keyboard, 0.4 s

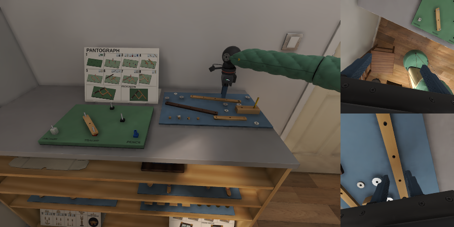R 297 414 794, 0 100 0, 22 0 97, 37. L -592 -20 335, 0 100 0, 99 0 11, 110. Base. Head -6 34. Camera 465, 0 57 82, 100 0 0

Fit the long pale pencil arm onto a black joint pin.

R> f18 w1
